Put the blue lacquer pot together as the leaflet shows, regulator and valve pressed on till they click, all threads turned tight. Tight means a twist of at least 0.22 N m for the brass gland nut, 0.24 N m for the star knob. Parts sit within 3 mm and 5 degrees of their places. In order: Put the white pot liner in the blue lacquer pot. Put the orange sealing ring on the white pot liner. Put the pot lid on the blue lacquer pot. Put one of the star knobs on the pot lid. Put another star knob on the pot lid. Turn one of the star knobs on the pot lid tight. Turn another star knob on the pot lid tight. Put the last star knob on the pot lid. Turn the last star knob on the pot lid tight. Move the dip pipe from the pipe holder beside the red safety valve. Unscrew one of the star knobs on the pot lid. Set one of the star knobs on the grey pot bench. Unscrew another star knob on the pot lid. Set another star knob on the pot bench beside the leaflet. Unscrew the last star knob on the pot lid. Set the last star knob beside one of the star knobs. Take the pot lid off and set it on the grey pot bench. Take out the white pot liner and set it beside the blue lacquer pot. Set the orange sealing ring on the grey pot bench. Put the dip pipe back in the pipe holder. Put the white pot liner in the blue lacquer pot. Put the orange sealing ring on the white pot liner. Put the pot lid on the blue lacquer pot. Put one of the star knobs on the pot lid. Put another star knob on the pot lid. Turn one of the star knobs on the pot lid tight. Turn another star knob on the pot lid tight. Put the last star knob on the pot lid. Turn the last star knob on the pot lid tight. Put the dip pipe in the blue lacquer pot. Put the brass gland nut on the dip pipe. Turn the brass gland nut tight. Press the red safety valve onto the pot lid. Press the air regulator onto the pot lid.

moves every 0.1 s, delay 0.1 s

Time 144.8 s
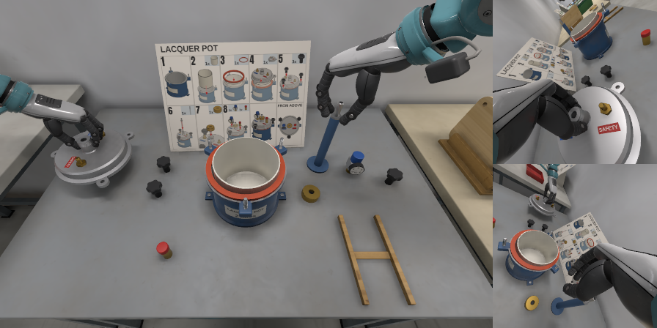C550 R537560330500600500430500571018t515530624i521563625m504563625e614536279 L400593350500600500408500462023t514474624i521436625m504437625e379549274 E500550

L514468490500494500500
L519469488500492500500
L527470483500488499500
L536471477500484499500e484488475
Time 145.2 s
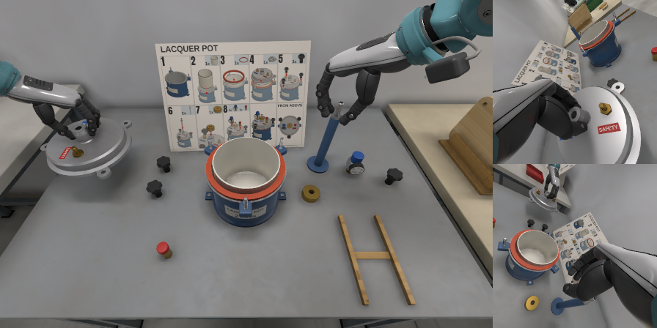C550 R537560330500600500430500571018t515530624i521563625m504563625e614536279 L407582345500600500413500451023t514474624i521436625m504437625e374546267 E500550

L541477473500482499500e485488475
L544483472500481499500e489491480
L544489473500481499500e494494488
L544491474500480499500e498495496
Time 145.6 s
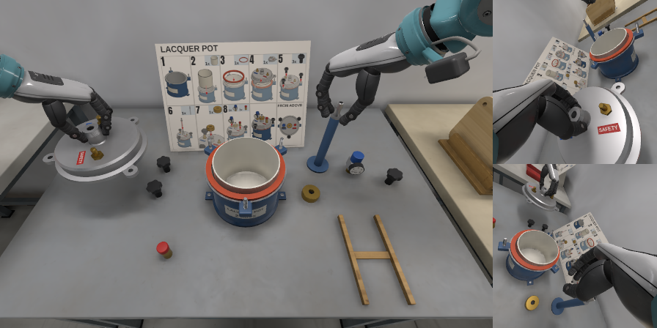C550 R537560330500600500430500571018t515530624i521563625m504563625e614536279 L425576334500600500429500430023t514474624i521436625m504437625e369542259 E500550

L544491477499480499500e503497507
L544490481499481499500e508499517
L545490486500481499500e514499527
L544491488500480499500e520499535
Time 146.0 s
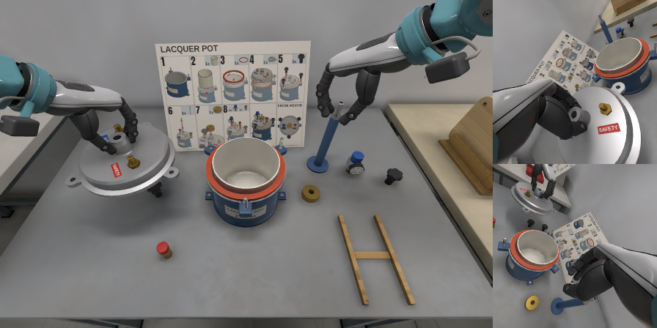C550 R537560330500600500430500571018t515530624i521563625m504563625e614536279 L445572325500600500455500411023t514474624i521436625m504437625e372541265 E500550

L544491492500480499500e528498542
L544491496500481500500e536497546
L544490499500481500500e544494547
L544490501500480500500e549492545
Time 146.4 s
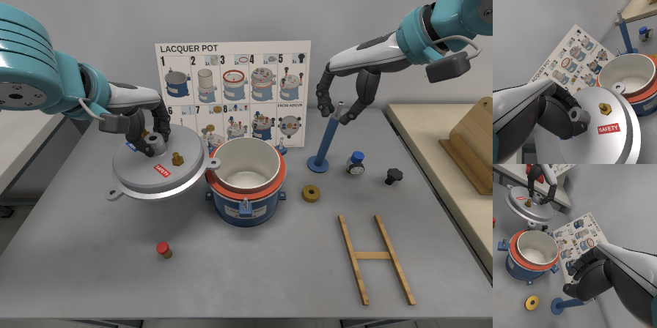C550 R537560330500600500430500571018t515530624i521563625m504563625e614536279 L461570323500600500478500403023t514474624i521436625m504437625e386540283 E500550

L544491505499480499500e554489540
L544491508499481499500e554477533
L544491509500481500500t505472490m500507497e555466526
L543491510501481500500e555459518
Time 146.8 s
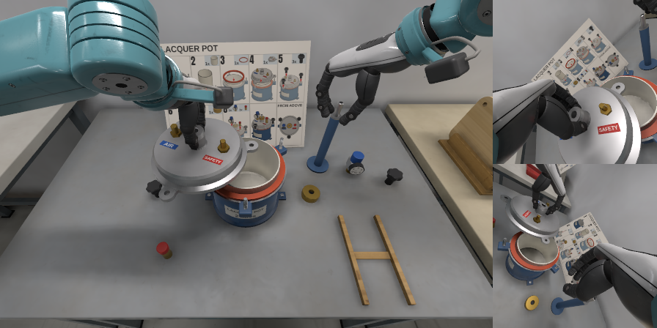C550 R537560330500600500430500571018t515530624i521563625m504563625e614536279 L480567326500600499506499400023t514474624i521436625m504437625e409531298 E500550

L542492509501481500500e554460511
L538494508500483500500e550466505
L529503506500487500500e540479502
L518511505501492499500e526496502
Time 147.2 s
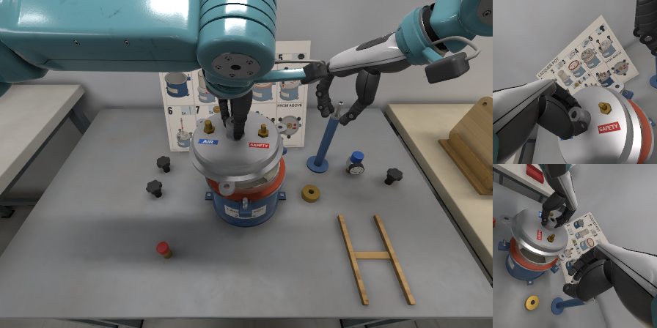C550 R537560330500600500430500571018t515530624i521563625m504563625e613536279 L496567330500600500532500405022t515474624i521436625m504437625e430518301 E500550

L508517502500496499500e513507503
L503515501e506507502
L501509500500500500500
L500501499
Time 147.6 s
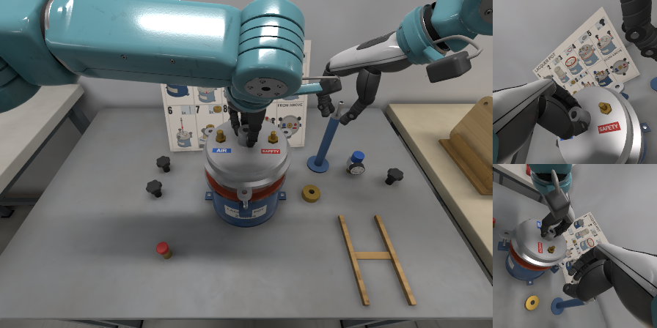C550 R537560330500600500430500571018t515530624i521563625m504563625e613536279 L498573330500600500534500406022t515474624i521436625m504437625e433521302 E500550

hold
hold
hold
hold
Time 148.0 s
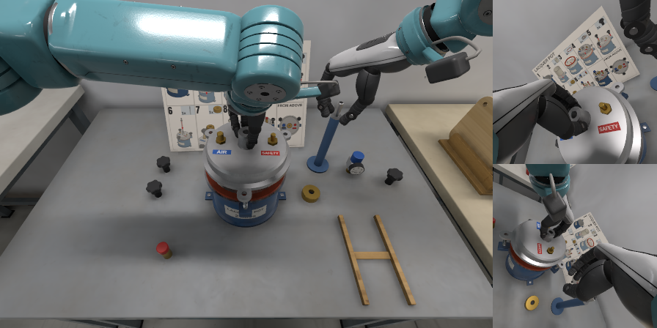C550 R537560330500600500430500571018t515530624i521563625m504563625e614536279 L498573330500600500534500406022t515474624i521436625m504437625e433521302 E500550

hold
L500498500501498500500
L499499499501497501500
L499500498501497501500
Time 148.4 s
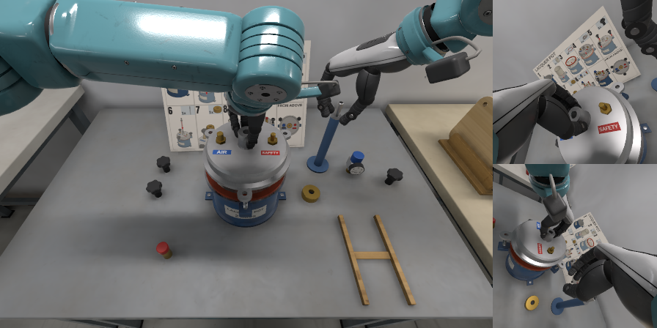C550 R537560330500600500430500571018t515530624i521563625m504563625e614536279 L498573330500600501536501407022t515474624i521436625m504437625e434521302 E500550

L499500499501497501500i499522491m501506498
hold
hold
L500498499
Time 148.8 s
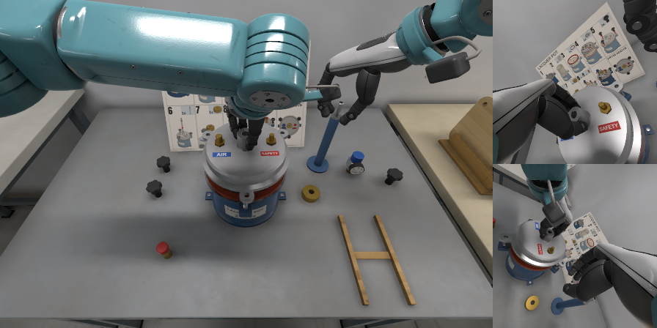C550 R537560330500600500430500571018t515530624i521563625m504563625e613536279 L497574330499600501538502408023t515474624i519436625m504437625e435521302 E500550

hold
hold
hold
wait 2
L500498500500501501500
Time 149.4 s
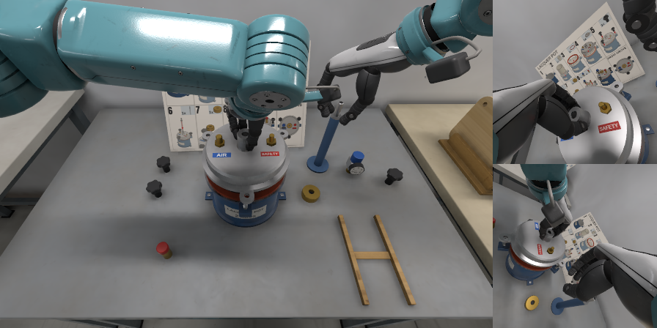C550 R537560330500600500430500571018t515530624i521563625m504563625e613536279 L497574330499600501538502408023t515474624i519436625m504437625e435521302 E500550

hold
L500498499500501501500
L500499499t502472490
L500501499500501500500
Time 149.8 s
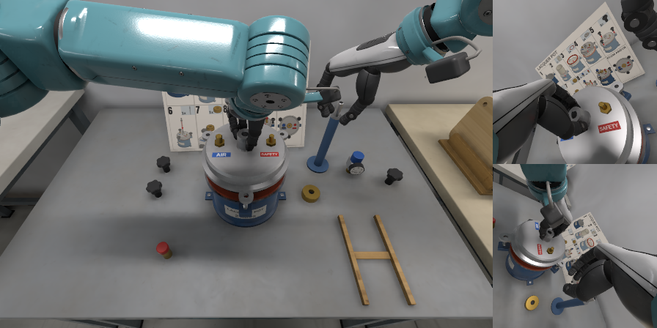C550 R537560330500600500430500571018t515530624i521563625m504563625e613536279 L497574330497600501537502407023t515474624i519436625m504437625e435521302 E500550

L500503500
L500503500
L501504499
L500497500
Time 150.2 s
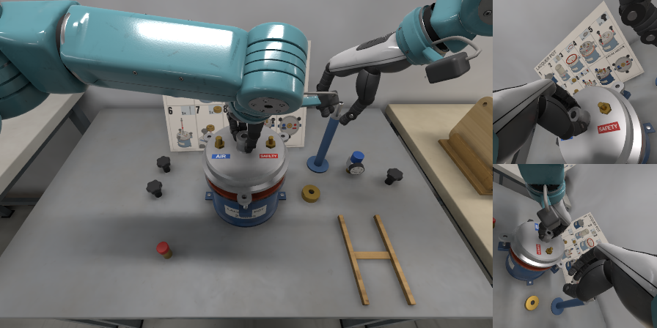C550 R537560330500600500430500571018t515530624i521563625m504563625e614536279 L497577330498600501537502407023t514474624i519436625m504437625e435523302 E500550

L500493500
hold
hold
hold
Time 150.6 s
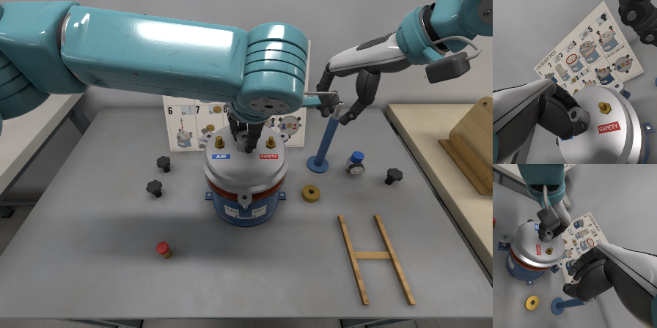C550 R537560330500600500430500571018t515530624i521563625m504563625e613536279 L497576330498600501537502407023t514474624i519436625m504437625e435522302 E500550

hold
L500498499
L500500499
L500502499
L501503499
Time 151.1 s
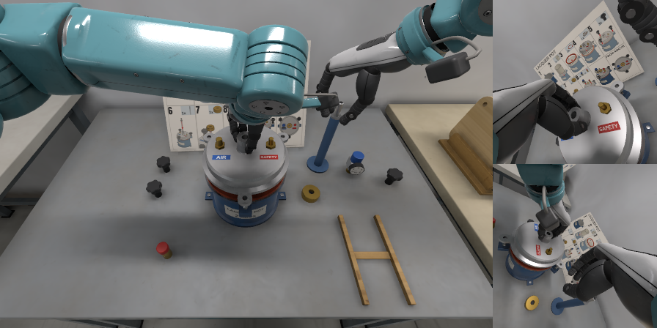C550 R537560330500600500430500571018t515530624i521563625m504563625e614536279 L497577330498600501537502407023t514474624i519436625m504437625e435523302 E500550

L501504500
L500504500
L500503500
L500503499i501522491m500505498
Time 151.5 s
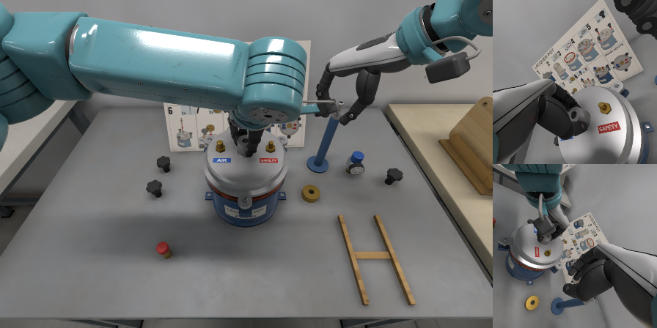C550 R537560330500600500430500571018t515530624i521563625m504563625e614536279 L497579330498600501537502407023t514474624i519436625m504437625e435524302 E500550

L500503499500499500500
L500503499
L501503500
hold
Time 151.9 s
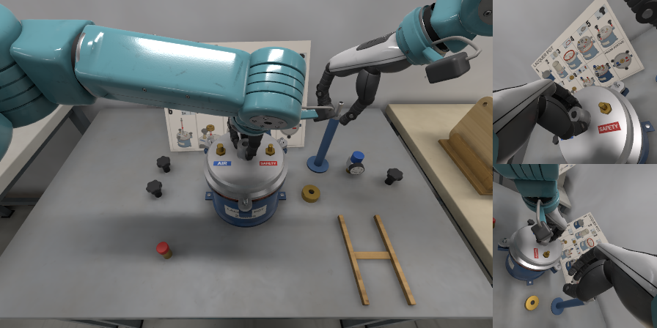C550 R537560330500600500430500571018t515530624i521563625m504563625e614536279 L497581330497600501538502407022t515474624i522436625m504437625e435525303 E500550

hold
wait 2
Rt500499500i500502500m500502500 L500498499t503475491i498520492
Rt500493500i500508500m500507500 L500501499t501488497i499509497m500502499
Rt500487500i500513500m500513500 L500500500t500501500i500499500m500499500
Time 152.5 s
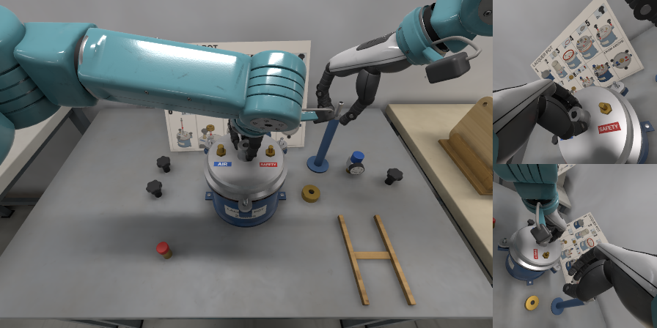C550 R537560330500600500430500571022t515528624i521565625m504566625e614536279 L497582330497600502538502407023t515474624i523436625m504437625e435526303 E500550

R501501500t500485500i500515500m500515500 L500497500
R508505501 L500489500t500502500i500499500m500498500
R517511503500501500500 L500481500t500501500i500498500m500498500
R530518505 L499474500t500503500i500496500m500496500e499479496
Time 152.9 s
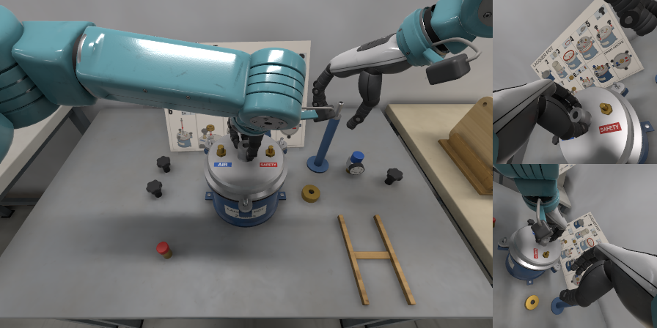C550 R539561330500600500430500571050t515515624i521579625m504580625e616538277 L498579330498600501537502407027t515477624i523434626m504435625e435524302 E500550

R539525507500502500500 L496470501500501500500t500504500i499495500m500494500e496470493
R545528508500502500500 L487472504500505500500t500502500e484473492
R547529508500502500500 L477477508500510500500t501500500
R547530509500502500500 L464485514499514500500i499500500
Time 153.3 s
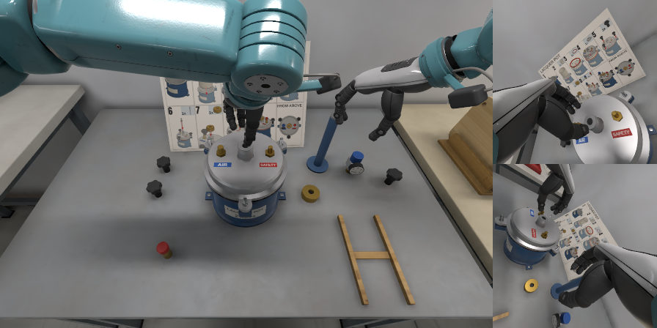C550 R556572333500600500431500573052t515514624i521580625m504580625e623542266 L494567331498600502533503406036t515480624i522429626m504429625e428514300 E500550

R547530509500502499500 L456489517499518500500t500499500
R546530509500502499500 L453492517499519499500t500499500
R546530509500502500500 L453493518499519499500
R547530509500502500500 L454494518499519500500
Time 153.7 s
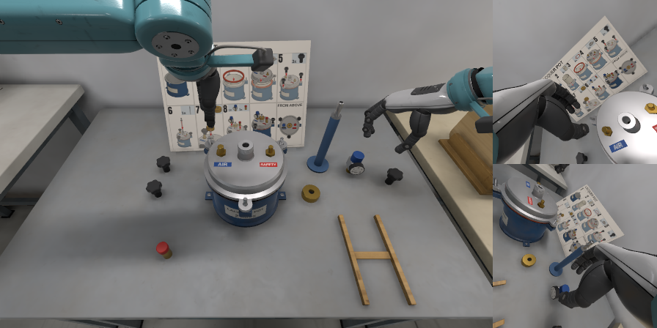C550 R576584337500600500433500575052t515513624i521580625m504580625e627544257 L476562338499600501508501400035t515478624i521429626m504429625e404516293 E500550

R547530508500502499500 L457494517499518500500
R539529506500502499500 L466495513500514500500
R530527505e501501496 L476497509500509500500
R519525504500501500500e499503501 L488499505500505500500
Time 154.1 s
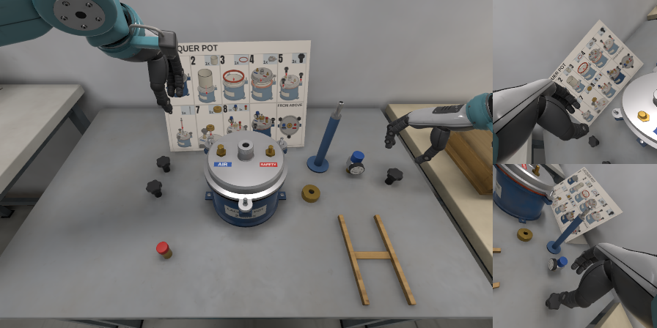C550 R593597340500600500435500576052t515513624i521580625m504580625e628546254 L460560344499600501485500401034t515478624i521429626m504429625e391520285 E500550

R511522503
R504522500 L499500500
R501519500
R500511500
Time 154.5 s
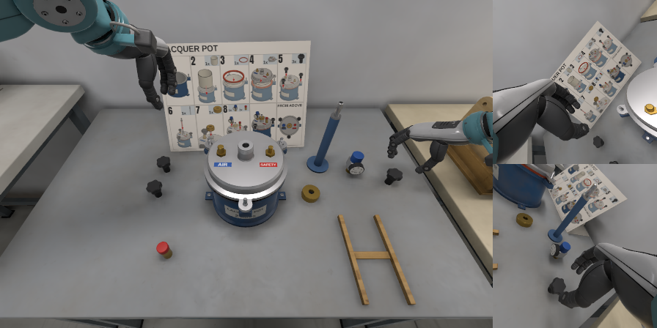C550 R598607341500600500436500577052t515513624i521580625m504580625e627549255 L458560345500600500482500402034t515478624i521429626m504429625e390521285 E500550

R500504500
hold
hold
hold
R500505500t500505500i500495500m500495500
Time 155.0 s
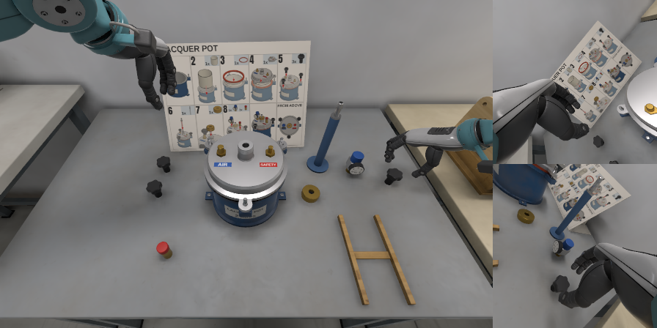C550 R598609341500600500436500577052t515513624i521580625m504580625e627549255 L458560345499600500482500402034t515478624i521429626m504429625e390521285 E500550

R500510500t500506500i500497500m500498500
R499513500t500502500i500499500m500498500
R499514500t500502500i500499500m500499500
R500514500t500509499i500493499m500496499
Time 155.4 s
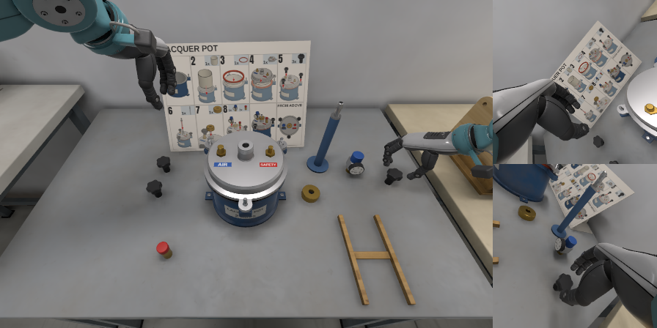C550 R597613341500600500436500577045t515517624i521578625m504578625e627551256 L458560345499600500482500402034t515478624i521429626m504429625e390521285 E500550

R500512500t500501500i500499500m500499500
R500507500t500508499i500495499m500496499
Rt500496501i500502501m500500501
hold
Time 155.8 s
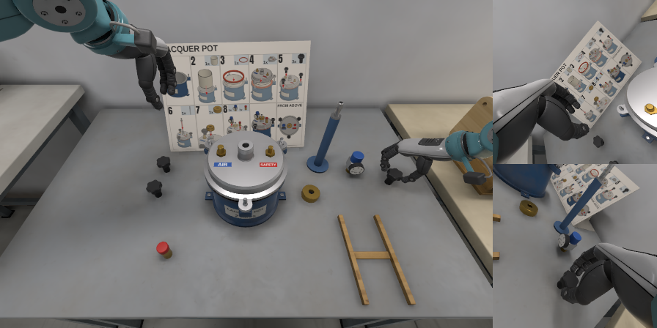C550 R597617341500600500436500577037t515522624i521574625m504575625e627552256 L458560345499600500482500402034t515478624i521429626m504429625e390521285 E500550

hold
hold
R500500500t500506500i500494500m500494500
hold
Rt500506500i500494500m500494500
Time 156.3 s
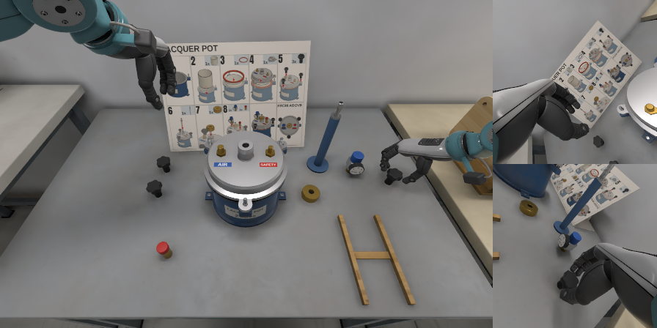C550 R597617341500600500436500577036t515521625i521572626m504572626e626552256 L458560345499600500482500402034t515478624i521429626m504429625e390521285 E500550

Rt500502500m500494500
Rt500500499i500499499m500494499
Rt500504499i500496499m500498499
Rt501512497i500493498m500498498
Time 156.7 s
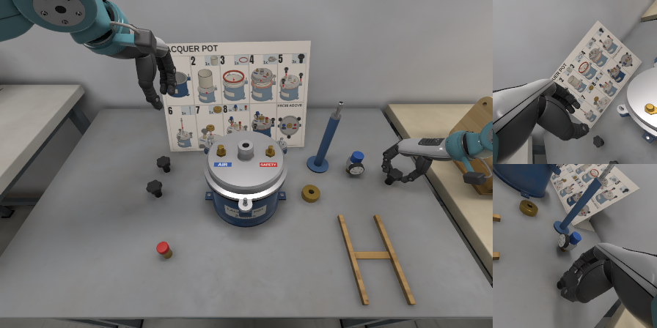C550 R597617341500600500436500577031t515522625i521570625m504567626e627552256 L458560345499600500482500402034t515478624i521429626m504429625e390521285 E500550

Rt501518496i500490498m500497498
R500495500m500496498
R500487500i499489498m500495499
R497479499t501516496
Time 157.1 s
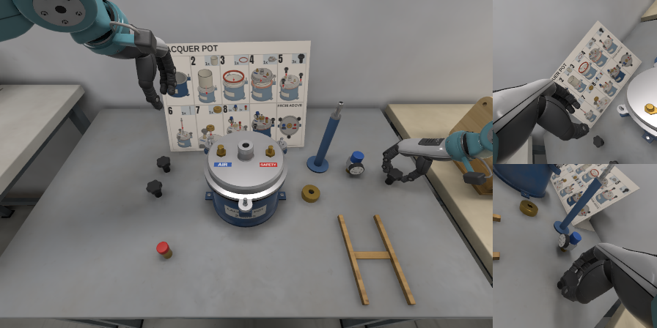C550 R597614341500600500436500577029t515525624i521569625m504568625e627551255 L458560345499600500482500402034t515478624i521429626m504429625e390521285 E500550

R492474496
R483473491t501517496i500488497m501495498
R471474485
R462476480t501518496
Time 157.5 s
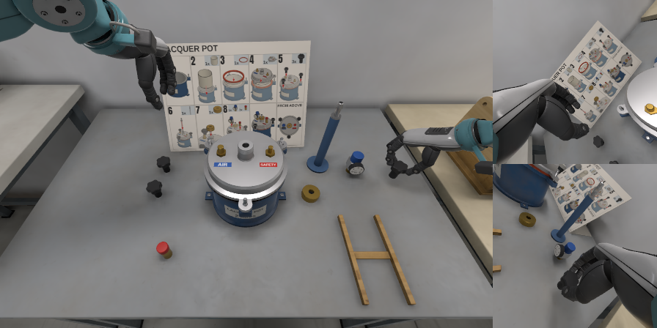C550 R592605338500600500436500577028t515525624i521569626m504567625e629547253 L458560345499600500482500402034t515478624i521429626m504429625e390521285 E500550

R458477478
R457478479
R455478481e499495505
R454477485e496496513
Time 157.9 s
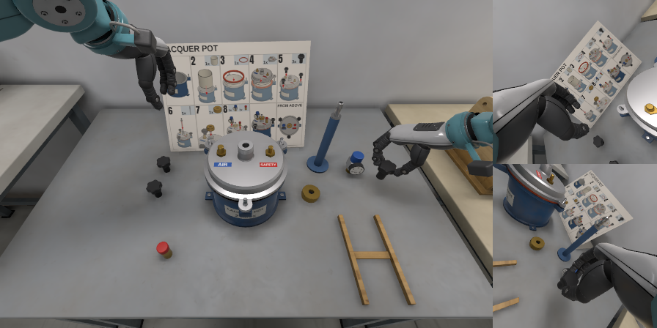C550 R572594329501600500436500577028t515525625i522569626m504568625e629545252 L458560345499600500482500402034t515478624i521429626m504429625e390521285 E500550

R453476490
R453476497
R453476505
R453477511
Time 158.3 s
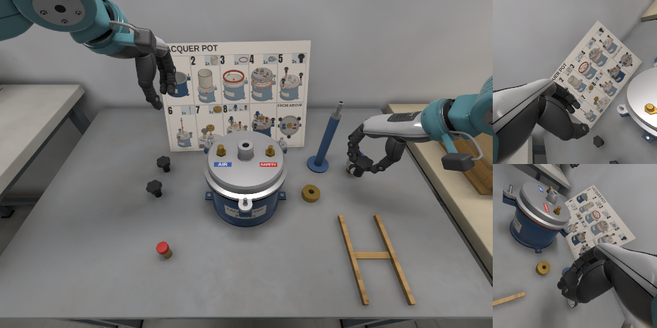C550 R552584327501600500436500577028t515525625i522569626m504568625e624545264 L458560345499600500482500402034t515478624i521429626m504429625e390521285 E500550

R454478517 L500500500
R456478521
R458478524e466491539
R459479525t503518495m500494498
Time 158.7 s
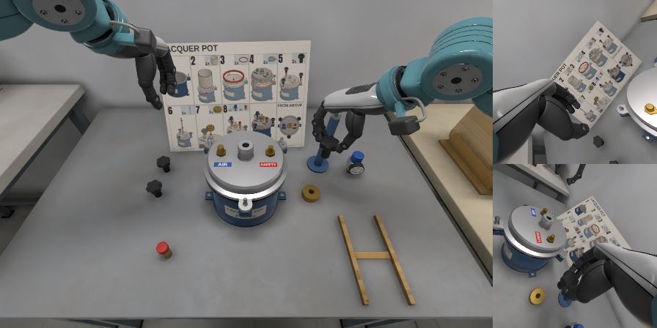C550 R534574335501600499436501577028t515525625i522569626m504568625e610544282 L458560345499600500482500402034t515478624i521429626m504429625e390521285 E500550

R461481524
R467491520
R477503514
R487512508501500501500
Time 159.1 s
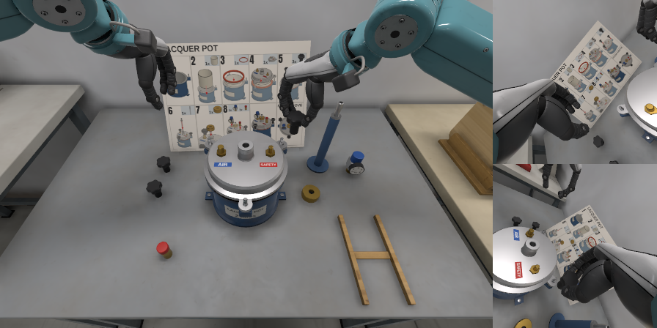C550 R521570343501600499436501577028t516525625i522569626m504567625e597542292 L458560345499600500482500402034t515478624i521429626m504429625e390521285 E500550

R495516504
R499514501
R500507500
R500502499
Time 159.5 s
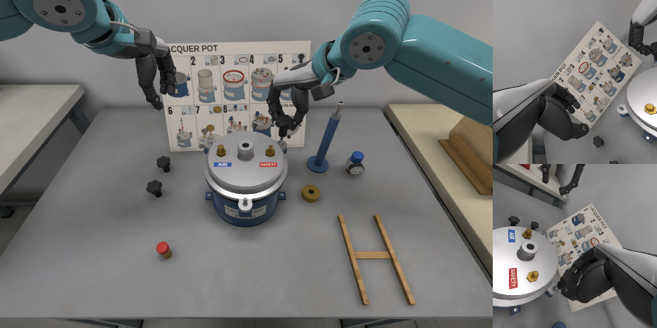C550 R518576345500600500436500577028t516525625i522569626m504567625e596545293 L458560345499600500482500402034t515478624i521429626m504429625e390521285 E500550

hold
hold
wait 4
R500501500
R500502499500500499500
